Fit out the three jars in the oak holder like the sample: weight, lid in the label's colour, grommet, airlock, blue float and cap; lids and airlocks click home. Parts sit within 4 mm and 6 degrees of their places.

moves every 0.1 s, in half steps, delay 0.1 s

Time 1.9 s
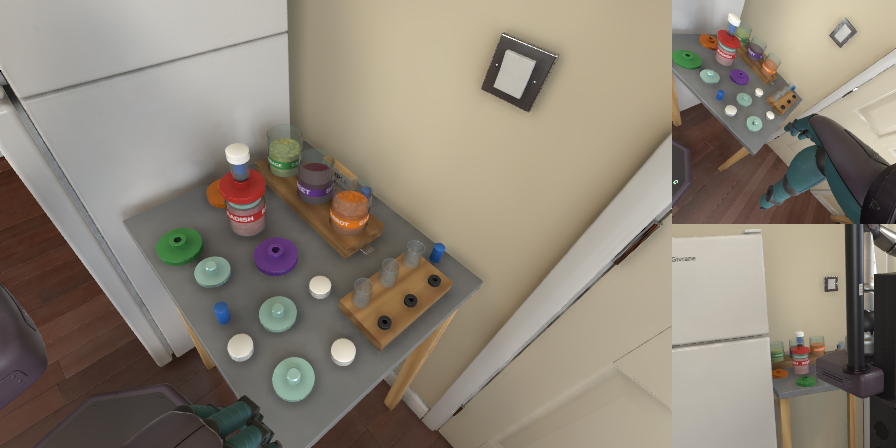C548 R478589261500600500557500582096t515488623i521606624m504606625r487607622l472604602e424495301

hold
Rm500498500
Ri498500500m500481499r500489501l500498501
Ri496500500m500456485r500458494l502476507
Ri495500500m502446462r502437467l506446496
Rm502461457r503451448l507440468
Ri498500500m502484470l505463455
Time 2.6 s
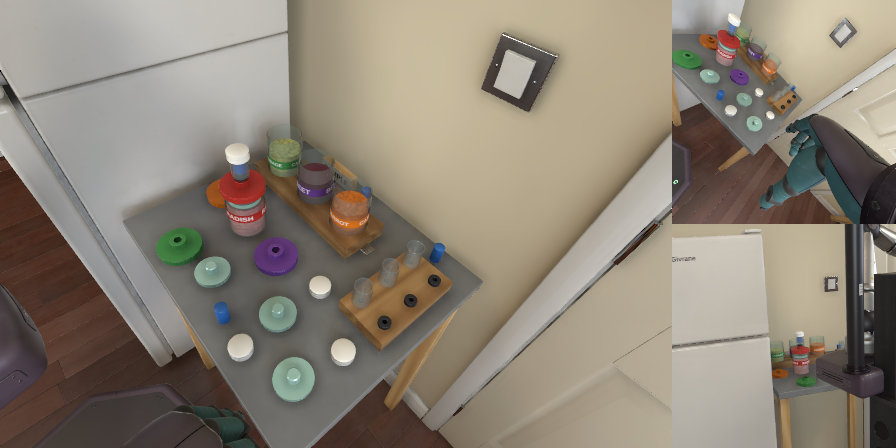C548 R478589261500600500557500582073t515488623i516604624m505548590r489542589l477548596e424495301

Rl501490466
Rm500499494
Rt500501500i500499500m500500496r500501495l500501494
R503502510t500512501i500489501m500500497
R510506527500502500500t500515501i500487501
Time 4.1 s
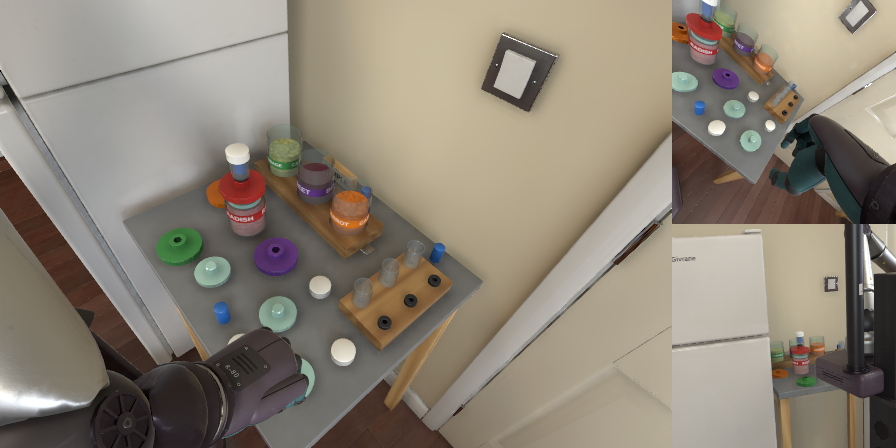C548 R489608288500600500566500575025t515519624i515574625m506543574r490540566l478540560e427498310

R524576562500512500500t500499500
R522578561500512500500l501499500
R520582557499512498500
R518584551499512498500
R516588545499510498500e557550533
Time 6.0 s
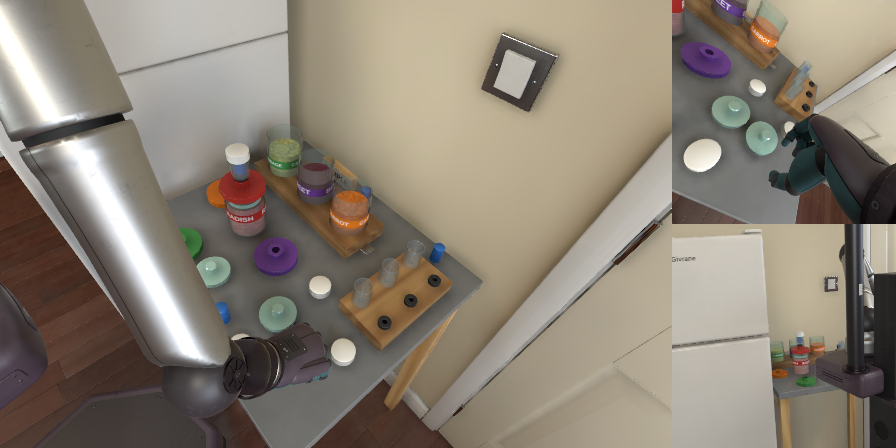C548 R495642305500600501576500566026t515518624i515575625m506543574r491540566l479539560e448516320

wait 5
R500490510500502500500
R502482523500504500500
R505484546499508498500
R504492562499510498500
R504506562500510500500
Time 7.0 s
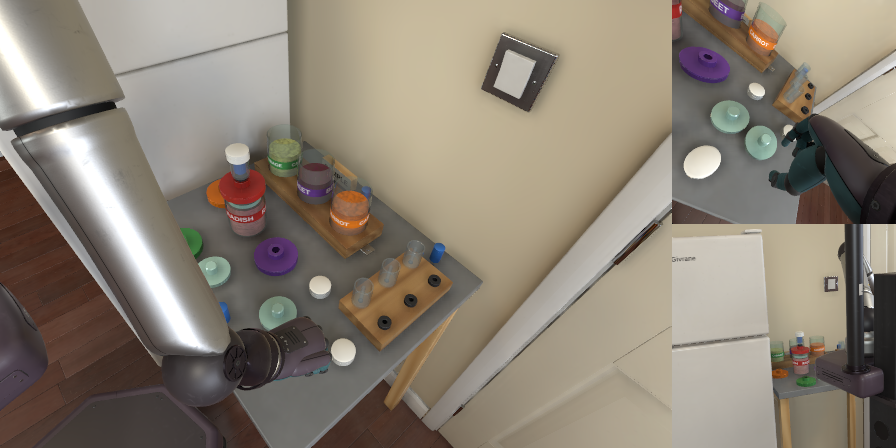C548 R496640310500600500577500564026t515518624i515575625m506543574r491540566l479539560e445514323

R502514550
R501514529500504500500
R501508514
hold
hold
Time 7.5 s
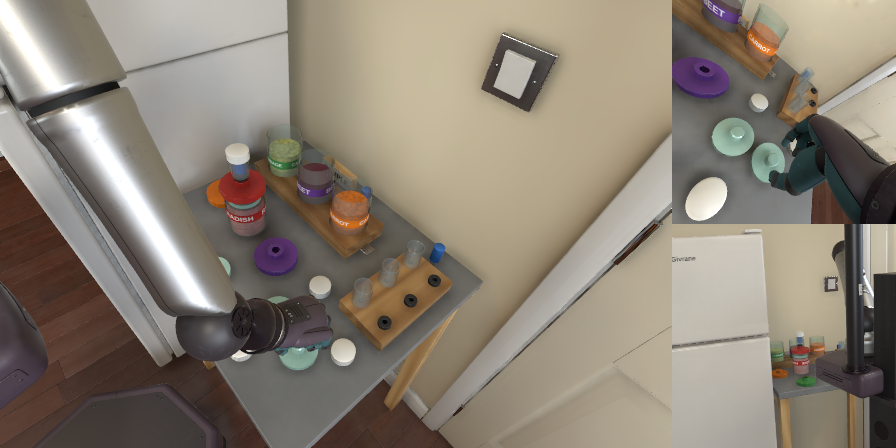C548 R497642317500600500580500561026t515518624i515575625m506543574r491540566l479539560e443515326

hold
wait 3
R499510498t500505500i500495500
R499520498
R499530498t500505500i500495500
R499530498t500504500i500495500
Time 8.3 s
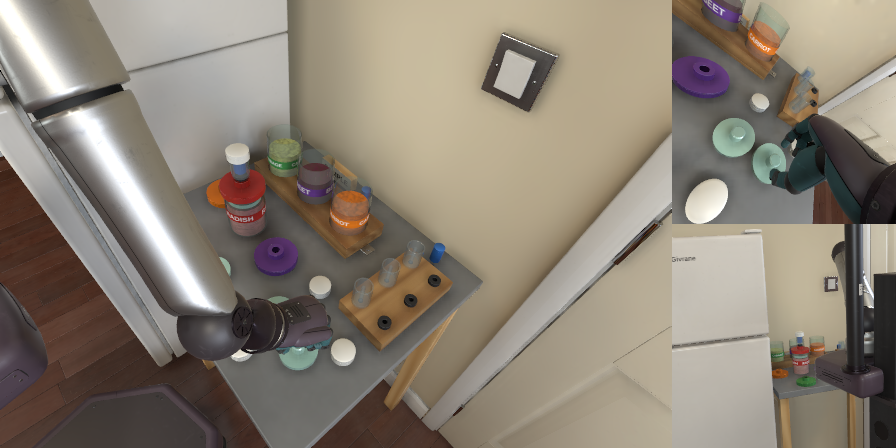C548 R497644318500600500580500561020t515522624i515571625m506543574r491540566l479539560e445517327

R499522498t500504500i500495500
Rt500504500i500495500
Rt500505500i500495500
Rt500505500i500494500
Rt500505500i500494500
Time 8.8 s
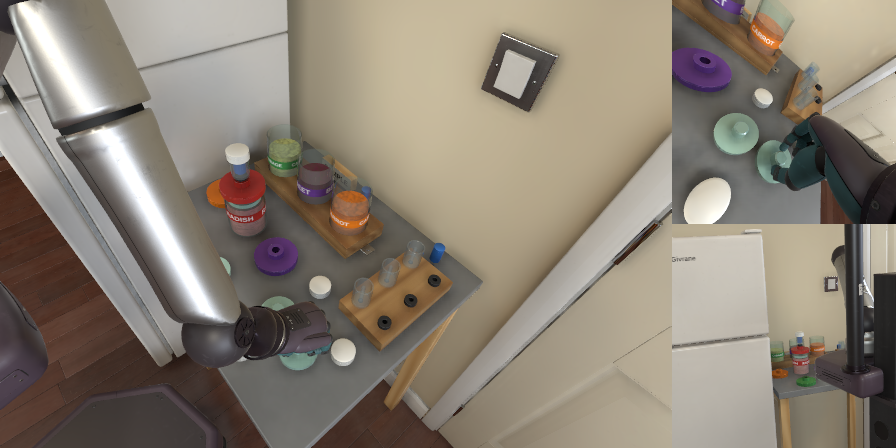C548 R497648318500600500580500561011t515528625i516564626m506543574r491540566l479539560e447519328

Rt500501499i500498499
Rt500508497i501491497m500500499r500500499l500501499
Rt501516495i502484494m500500497r500500497l500500497
Rt502521494i503481493
Rt502520494m500500497r499500497l501500497
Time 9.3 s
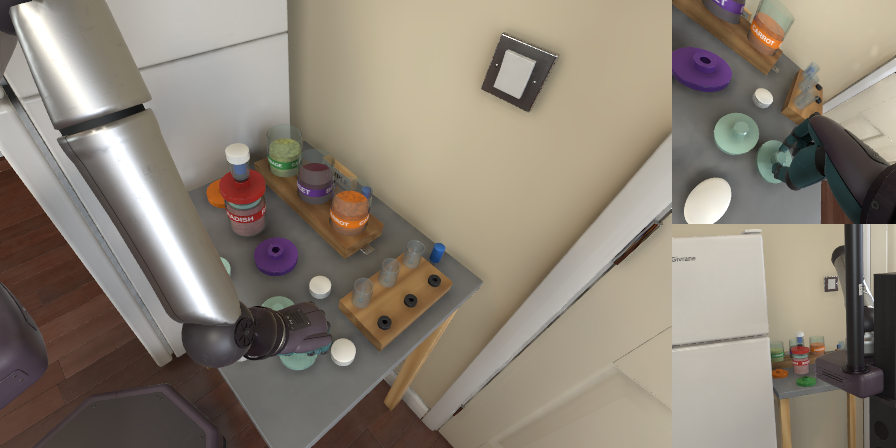C548 R497648318500600500580500561008t515530624i515561625m506544572r491540564l479539557e447519328

Ri503481493m500500497r499500497
Rm500500497r500500497l501501498
R499496498m500500497r500500497l500500498
R497478500
R501454504m500500497r500501497l500500498
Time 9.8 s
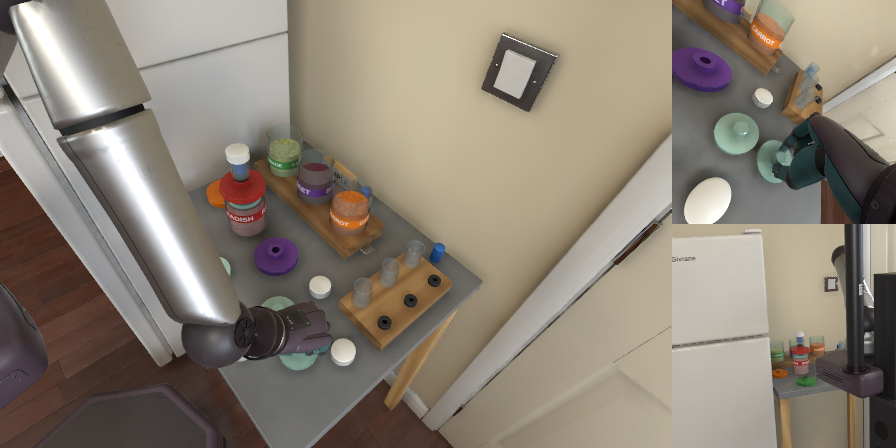C548 R497647318500600500580500561008t515530624i515561625m506544568r490540560l479539554e447519328

R506424525
R516404548500498500500m500500497r500501498l500501498
R524398577
R531402596m500501498r500501499l500501499
R535410611500498500500
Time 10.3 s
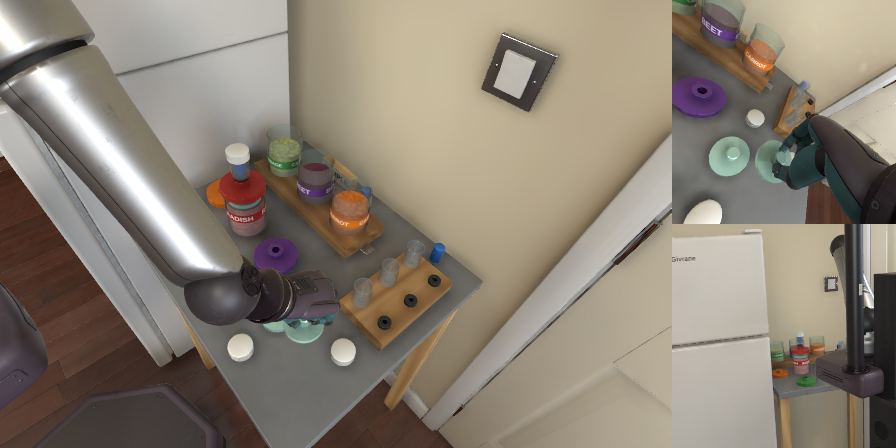C548 R500631328500600500579500561008t515530624i515561625m506544564r490541557l478540552e434507326

R540416617500496500500
R540424622m500500499r499501499l500501499
R541430626e463500540
R541438629500498500500e470512554
R542444631502496499500e476522562
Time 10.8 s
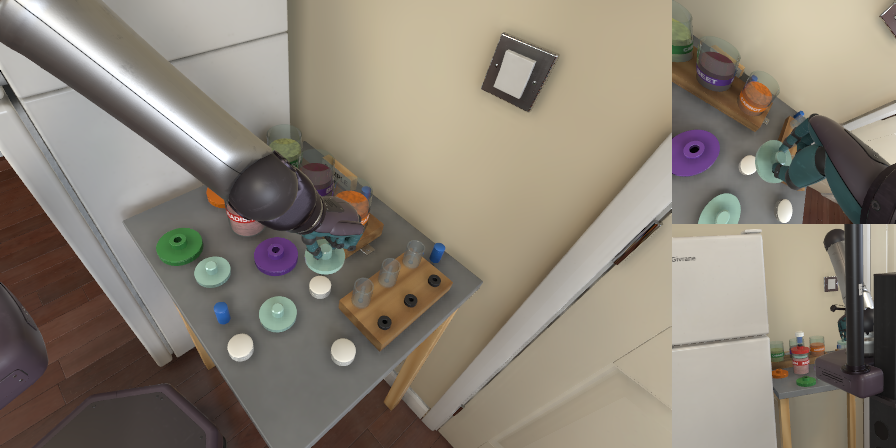C548 R508617351500600500578501563008t515530624i515561625m506545563r490543556l478542551e425504331

R543450632
R543456635
R543470635500498500500
R541484629
R533504602500498500500
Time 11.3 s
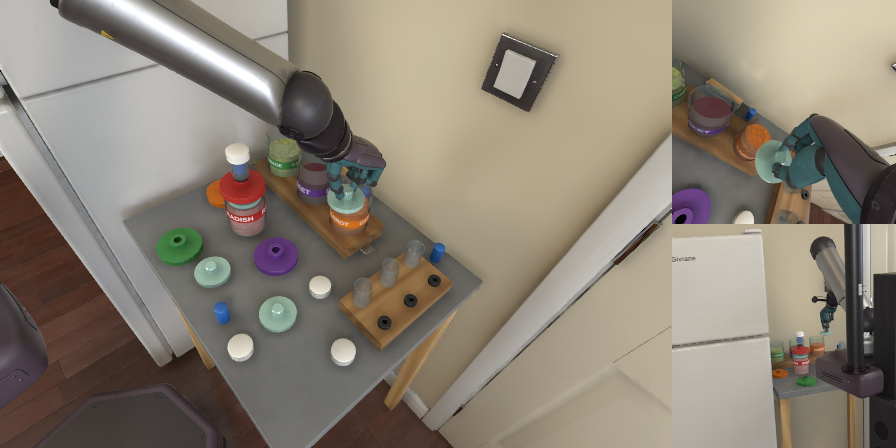C548 R517609378500600500576501565008t515530624i515561625m506545563r490543556l478542551e423512345

R522518573
R511520539
hold
hold
R500500500
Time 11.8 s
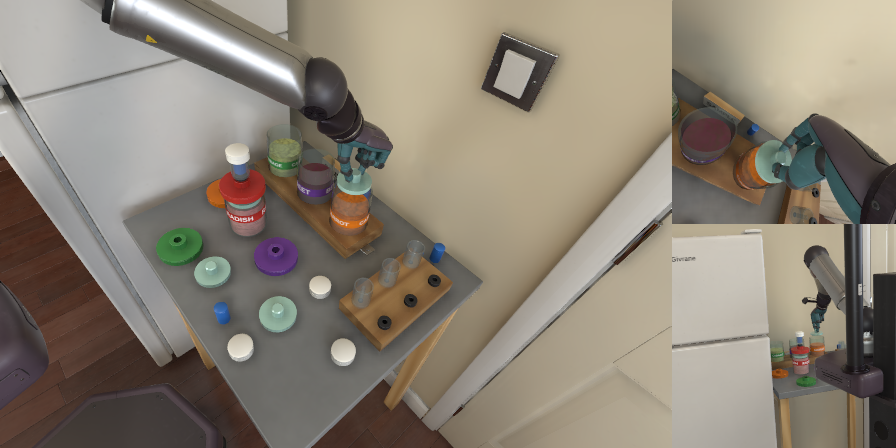C548 R520612387500600500576500565008t515530624i515561625m506545563r490543556l478542551e425518350

hold
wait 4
R498506497
R498514497500500497500e502506506
R498522497
R498528497
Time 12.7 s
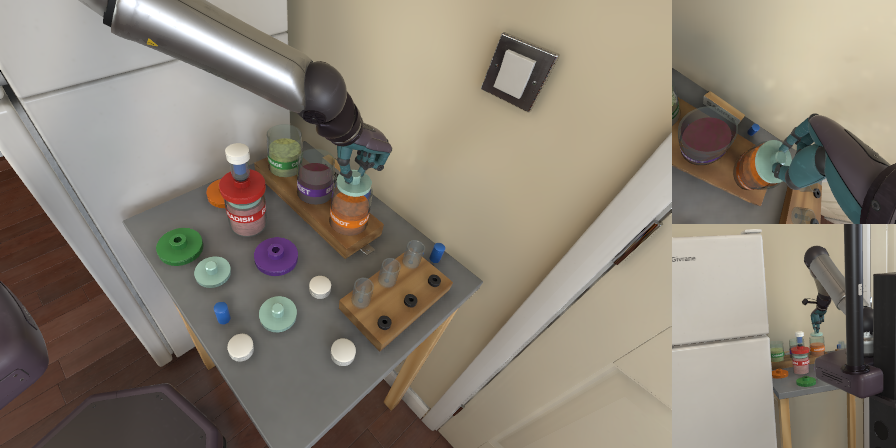C548 R519614387500600500576500565008t515530624i515561625m506545563r490543556l478542551e426518350

R498538497
R499548496
R499550498t503520493r500501500
R500546497
R499532498
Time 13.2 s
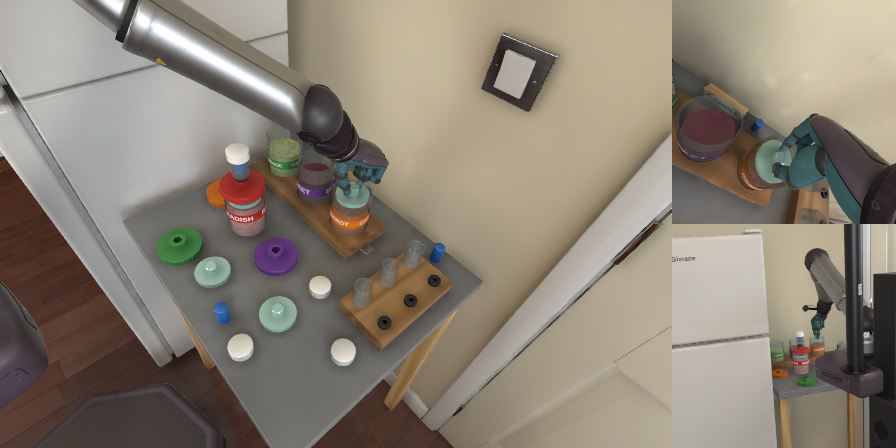C548 R519623387501600500576499565008t515531624i515561625m506545563r490543556l478542551e429521350

hold
hold
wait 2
Rt501510497i501490497
R499494498t500501500i500499500
R499478498t500498500i500502500
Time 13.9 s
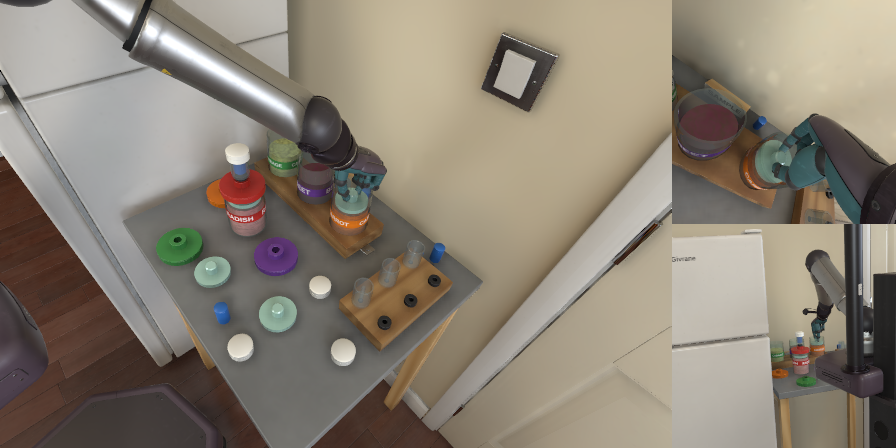C548 R519625387501600500576499565009t515530624i515562626m506545563r490543556l478542551e430522350

R498456497t500496500i500504500
R490428483t500490500i500511500m500500502r500499502l500499501e466468491
R477414465t500490500i500512500m500497504r500500504l501498505e455452479
R460424435500498500500i500508500m500498508r500499504l500499504e453438460
R443450410m500499507r500497504l501498504
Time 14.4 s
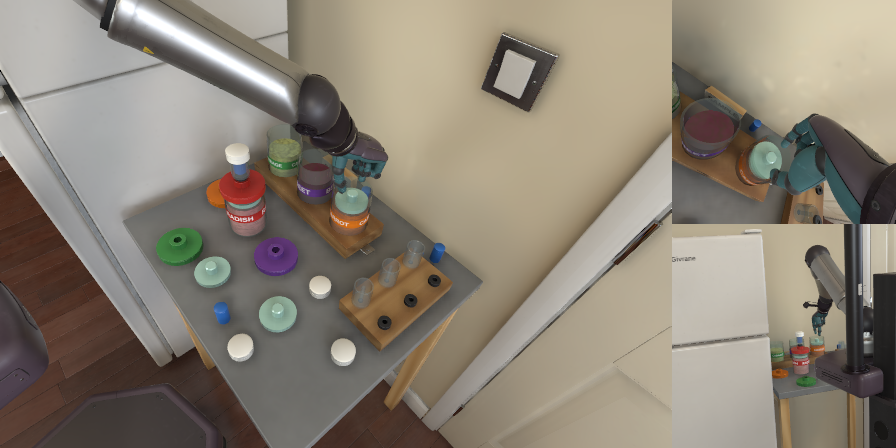C548 R517613383501600500576499565025t515519624i515575626m506542567r490543560l478540554e424515347

R433486393t500499500m500501506r500497504l501499504
R429514388m500501504r500499504l501499504
R428536386500498503500r500501503e496456428
R429550388r500500502e505466436
R430560392e514478448
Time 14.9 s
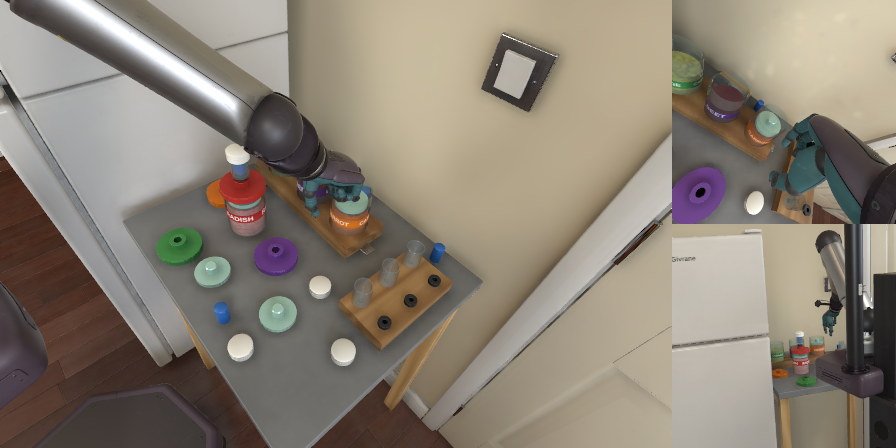C548 R504615362501600500575499566027t515518624i515575626m506543574r490540565l479539559e421504333

R433568396500498500500r500500501e520490460
R435576399
R437582402500496500500
R442586408
R449588418
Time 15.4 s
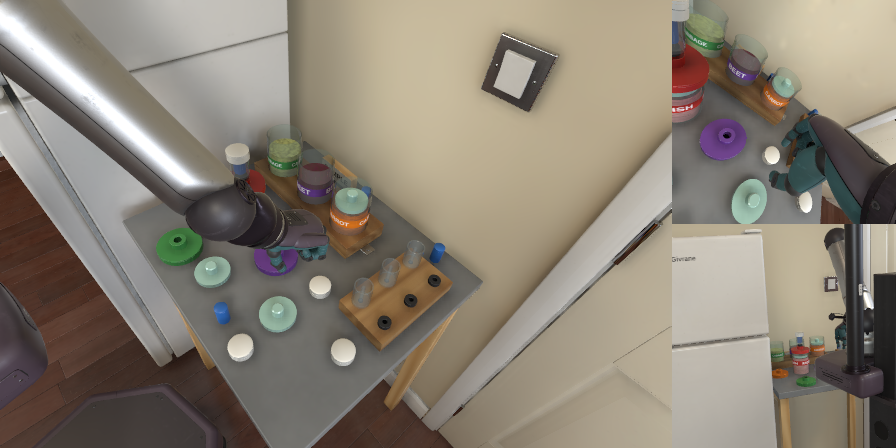C548 R491630343500600501574500567027t515518624i515575626m506543574r490540566l479539559e427504328

R464578437
R476566458
R488542477
hold
R496508495
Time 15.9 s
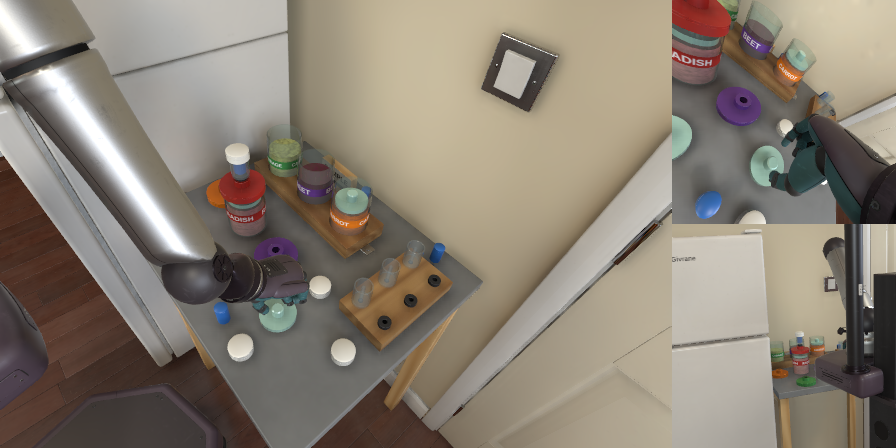C548 R487642334500600500574500567027t515518624i515575626m506543574r490540566l479539559e435512333

R498502497
hold
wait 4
R499510498t501505500i500495500
R498520497
R498530497t500505500i500494500
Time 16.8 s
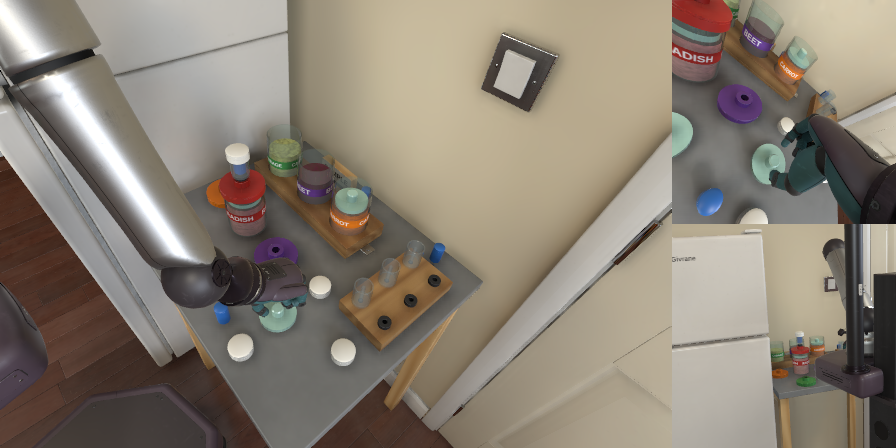C548 R486643334500600500574500567021t515521624i515572626m506543574r490540566l479539559e436513334

R498530497t500504500i500494500
R498522497t500503500i500494500
Rt500504500i500494500
Rt500504500i500494500
Rt499504500i500494500
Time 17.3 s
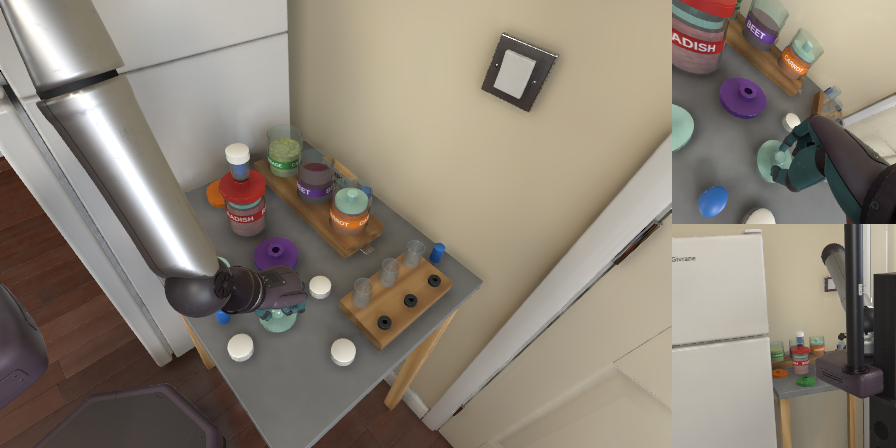C548 R486647334500600500574500567012t515527624i515564626m506543574r490540566l479539559e439517336

R499500498t500504500i500499499
Rt500503499i501495498
Rt501510497i502488496m500500498r500500498l500501499
Rt502517495i503481494m500500497r500500497l501500497
Rt502520494i503480493m500500497r500500497l501500497
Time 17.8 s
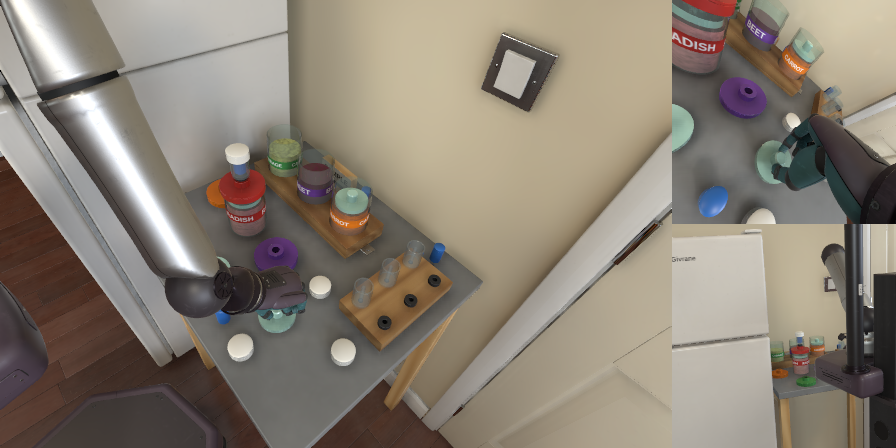C548 R486648334500600500574500567008t515529624i516560625m507544572r490540564l479539558e439517336

Rm500500497r500500497l501500497
Rm500500497r500500497
Rm500500497r500500497l500500498
R500496500m500500497r500500497l500500498
R498478501
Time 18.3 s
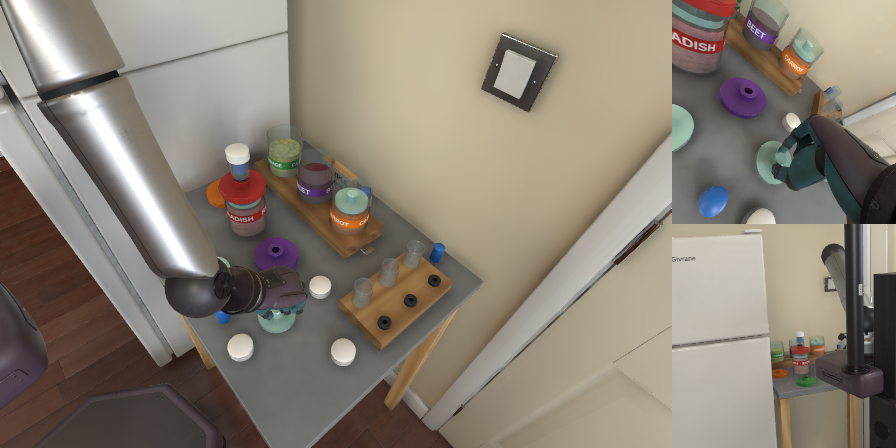C548 R486648334500600500574500567008t515529624i516559625m507544568r490540560l479539554e439517336

R500454507m500500497r500501497l500501498
R504424529
R510404554500498500500m500500497
R515398584
R519400603498496501500m500501498r499501499l500501499
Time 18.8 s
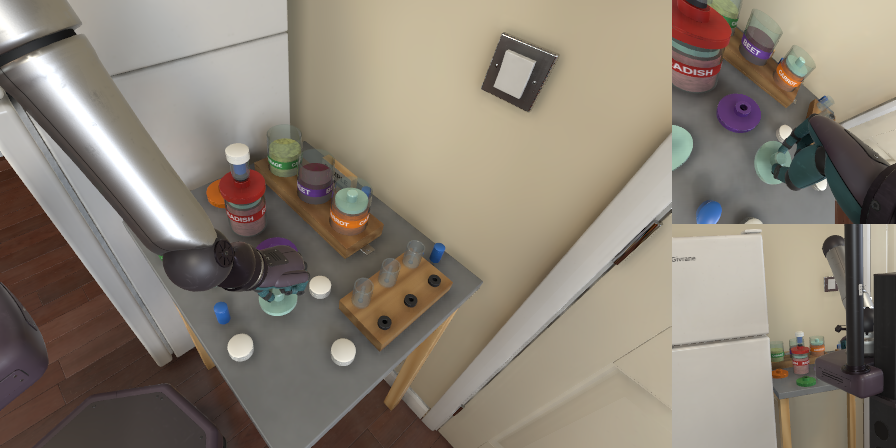C548 R487635341500600500573500568008t515529624i516560625m507544564r490541557l479540552e428506331

R522408618
R526416625499496498500
R528424631r500502499l500501500
R526432635502498499500
R525438638502498499500
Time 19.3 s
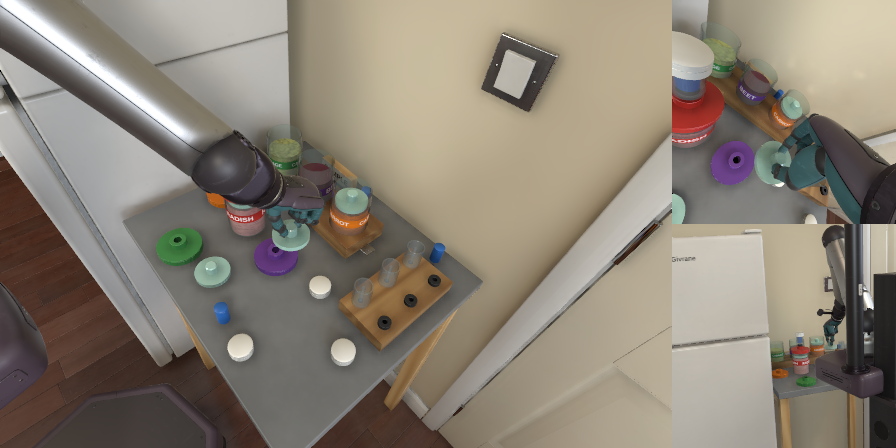C548 R492619365500600499572500570009t515529624i516560625m507545563r490543556l478542551e418501329

R526444640502496499500
R526450643
R526458643500498500500e472548593
R525470641500498500500e479560595
R523484635500498500500
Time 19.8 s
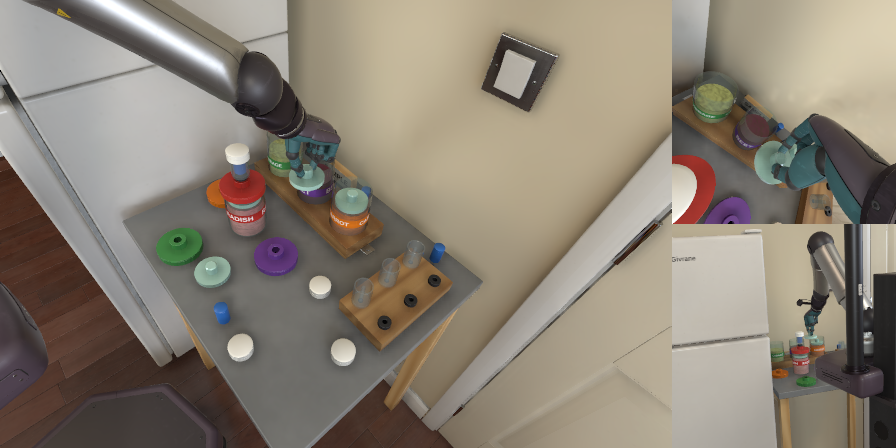C548 R498610393500600500570500571009t515529624i516560625m507545563r490543556l478542551e413508345

R519504610
R514518579
R508520544
hold
hold
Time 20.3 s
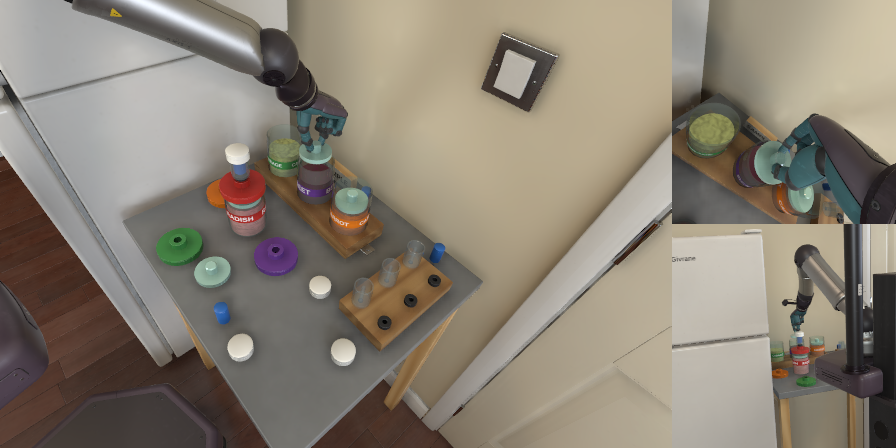C548 R500612409500600499570500572009t515529624i516560625m507545563r490543556l478542551e413517355

hold
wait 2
Rt503520493i503482493
R502498496
hold
R502498496
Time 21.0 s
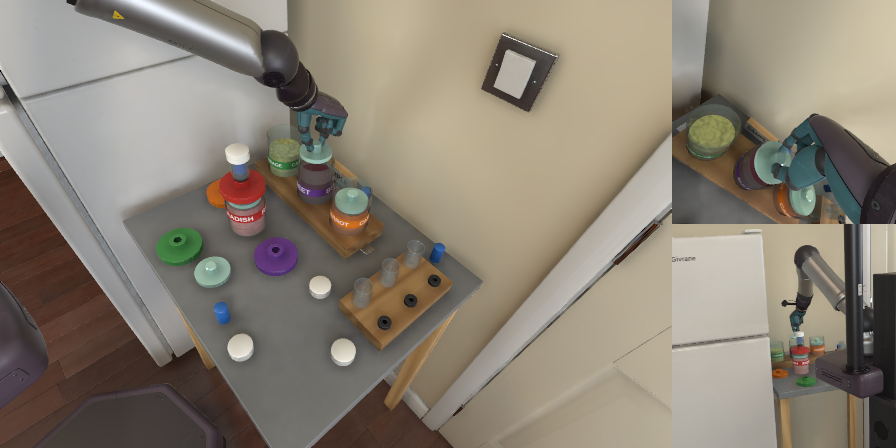C548 R500612409500600500570500572008t516529624i516560625m507545563r490543556l478542551e413517355

hold
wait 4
R500506497502500499500
R499514496503500498500
R499522496
R499528496503500498500
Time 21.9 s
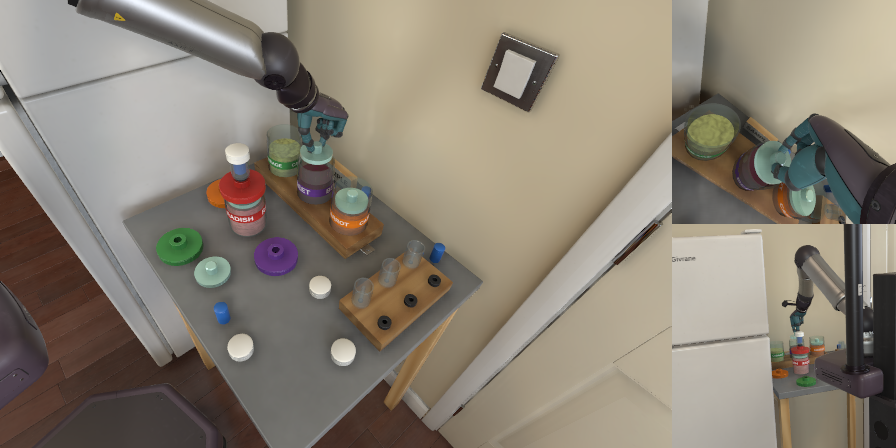C548 R501614409501600500570499572008t516529624i516560625m507545563r490543556l478542551e415517354

R500538497
R500546497
R500550497
R499546498
R500532497
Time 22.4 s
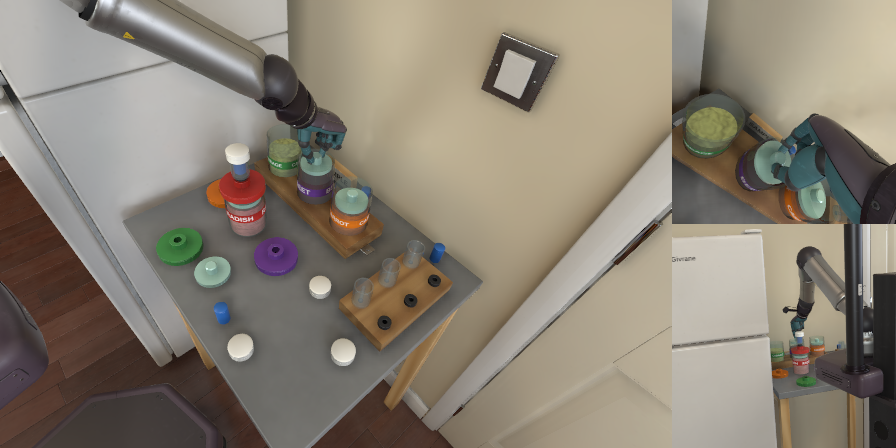C548 R501622409502600501570498572008t516529624i516560625m507545563r490543556l478542551e419519354

R499518498
hold
hold
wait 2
Rt501515496i502486495
R499494498t501505499i501495499
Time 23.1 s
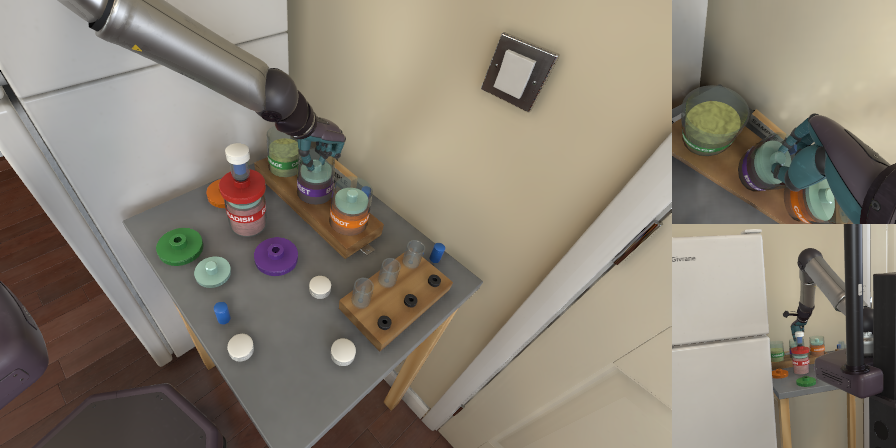C548 R501625409502600502570498572008t516529624i516560625m507545563r490543556l478542551e421520354

R499478496t500499500i500501500
R498456494t500497500i500503500e477486499
R493428478500498500500t500495500i500504500e466468485
R487414455500496500500t500489500i500514500m500498503r500498504l501498503e462452469
R476424423t499492500m500497505l500499503
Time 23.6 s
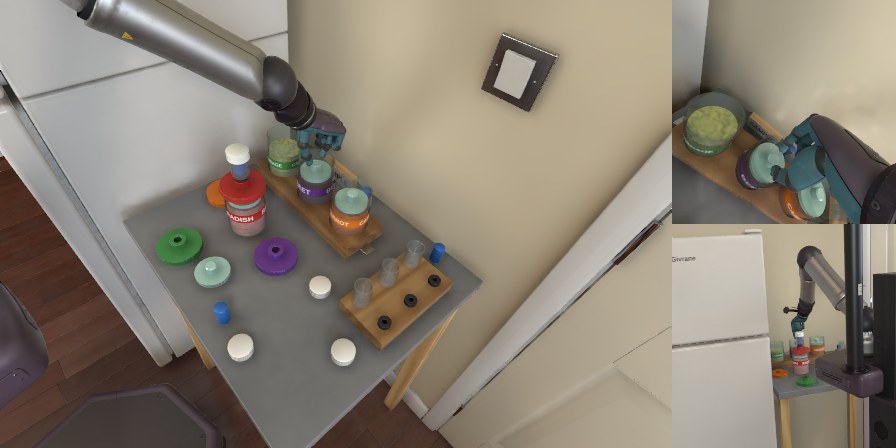C548 R500617407502600501569498572018t516523624i515567626m507544564r490543557l478541552e416516352

R467446395498494501500i499508499m499499509r500498507l501498505
R455478379498494501500r500500504
R449502374498492501500m500501505r500500504l500500502
R437522378500492503500l500500502e504448408
R429534384498492501500r500500502e506456414
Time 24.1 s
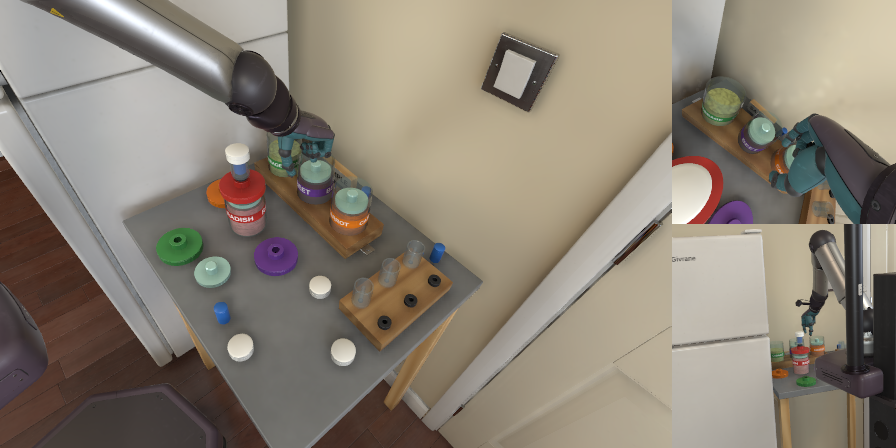C548 R492612385501600501566498575027t515518624i515575625m506543573r490541564l478540557e414502335

R419546394498492501500m500500501r500500502e504466425
R410554402498492501500l501500501e503474440
R404560414498492501500r500499501l501500501e497484465
R397566425498492501500
R392570435498492501500l500500501
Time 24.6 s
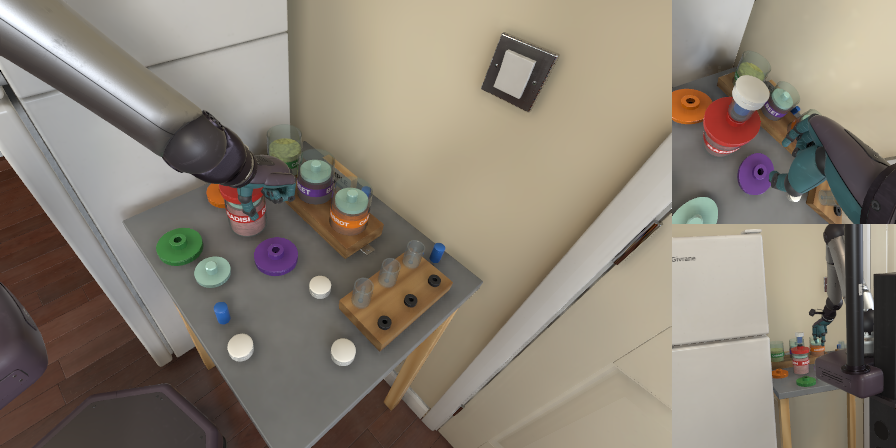C548 R475622367500600501562499578027t515518624i515575625m506543574r490540566l479539559e414497325

R393574443498492501500
R399578451
R409578455499494498500
R432572466
R454560475
